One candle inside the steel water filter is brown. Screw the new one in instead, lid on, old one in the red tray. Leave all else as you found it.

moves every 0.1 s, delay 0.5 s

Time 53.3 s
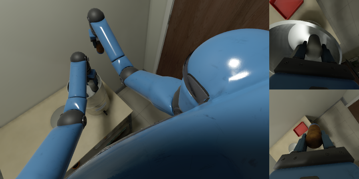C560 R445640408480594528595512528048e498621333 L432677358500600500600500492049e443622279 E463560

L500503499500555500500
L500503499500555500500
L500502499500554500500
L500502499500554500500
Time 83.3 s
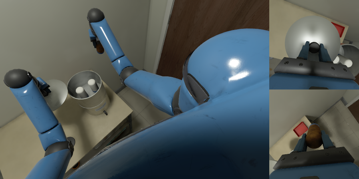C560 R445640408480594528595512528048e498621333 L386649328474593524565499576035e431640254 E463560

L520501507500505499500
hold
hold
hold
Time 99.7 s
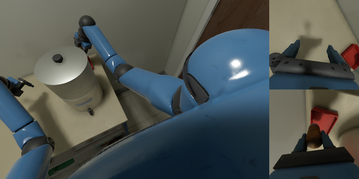C560 R411645396447585505554538425048e491615333 L354650324478594526543485589094e413632255 E463560

hold
hold
hold
hold
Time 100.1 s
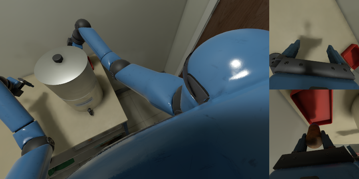C560 R400646392439579495524512404048e488610335 L354650324478594526543485589094e414632255 E463560

R502511500500501501508
R503522500500502501500
R502525499
R501521500
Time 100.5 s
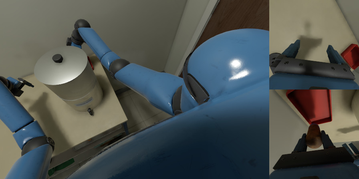C560 R400646392439579495523512403048e487610335 L354650324478594526543485589094e413632255 E463560

R501520500
R502518500
R507514502
R514511504
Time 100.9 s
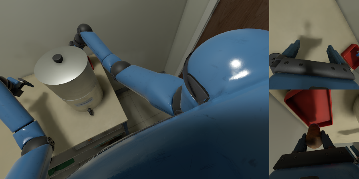C560 R401654392438579496521512403048e489613333 L354650324478594526543485589094e413632255 E463560

R517513505
R516514504500500499500
R514515504500500498508
R512516504
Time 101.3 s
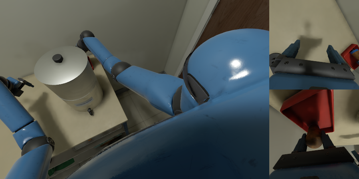C560 R402662393438578496521512403049e490614334 L354650324478594526543485589094e413632255 E463560

R511517504
R509517504
R505510502
hold
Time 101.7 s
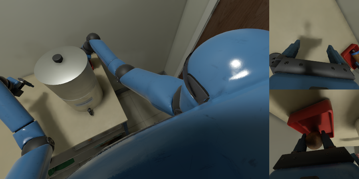C560 R408667395438578497521513403050e493617334 L354650324478594526543485589094e413632255 E463560

R500499500
hold
hold
hold
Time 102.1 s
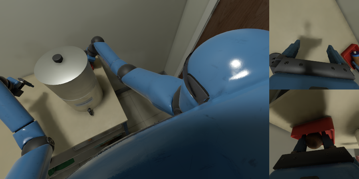C560 R412674396439579497521512403050e495618334 L354650324478594526543485589094e413632255 E463560

hold
hold
R500498500
hold
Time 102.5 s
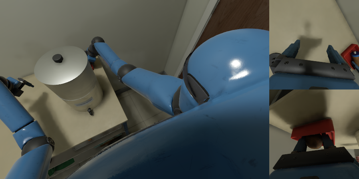C560 R412674396439579497521512403050e495618334 L354650324478594526543485589094e413632255 E463560

hold
hold
R500499500500500500510
R500499500500500500508
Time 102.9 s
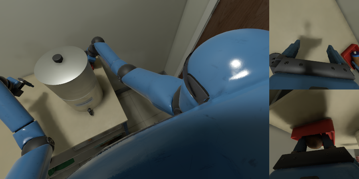C560 R412673396439579497521512403050e495618334 L354650324478594526543485589094e413632255 E463560

hold
hold
hold
hold
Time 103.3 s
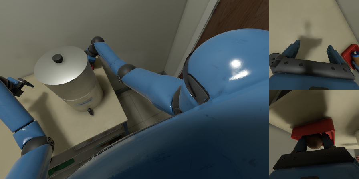C560 R412673396439579497521512403050e495618334 L354650324478594526543485589094e413632255 E463560

hold
hold
R501486500
R501472500500500499500
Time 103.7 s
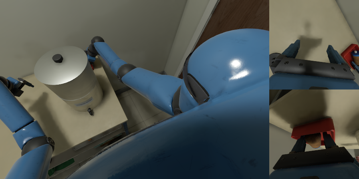C560 R412673397439579497521512403058e495618334 L354650324478594526543485589094e413632255 E463560

R502469500502499498500
R504472500505498496512
R510477503508498493500
R516480506510498490528
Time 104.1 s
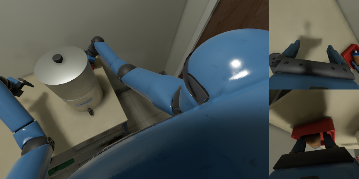C560 R412671397439579497521512403058e495618334 L354650324478594526543485589094e413632255 E463560

R522482507511499488500
R526484507510501487522
R529487507509502486500
R530489508508504486500
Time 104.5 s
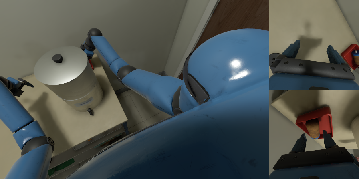C560 R415658397444583502524518405058e495619333 L354650324478594526543485589094e413632255 E463560

R530491508508505486500
R528492508507505488500
R517496504504504493500
R506499501501502497500
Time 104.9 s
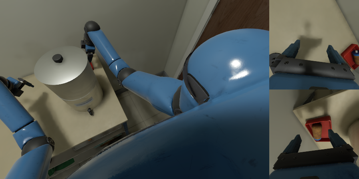C560 R426651401461591516528528408094e495622331 L354650324478594526543485589094e413632255 E463560

R501500500
hold
hold
hold
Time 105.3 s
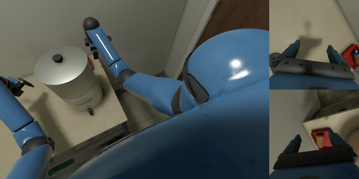C560 R437648404477594527526533409094e496623330 L354650324478594526543485589094e413632255 E463560

hold
hold
hold
hold
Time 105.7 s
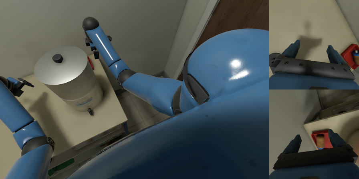C560 R437648404479594527526532409094e495623330 L354650324478594526543485589094e413632255 E463560

hold
hold
hold
hold
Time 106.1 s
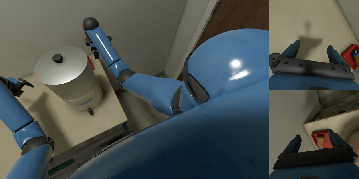C560 R437648404479594527526532409094e495623330 L354650324478594526543485589094e413632255 E463560

hold
hold
hold
hold
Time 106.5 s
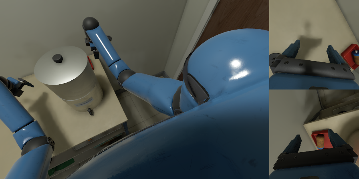C560 R437648404479594527526532409094e495623330 L354650324478594526543485589094e413632255 E463560

hold
hold
hold
hold
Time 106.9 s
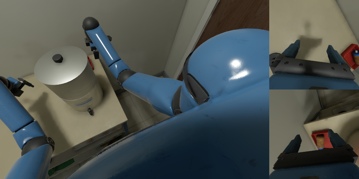C560 R437648404479594527526532409094e495623330 L354650324478594526543485589094e413632255 E463560

done
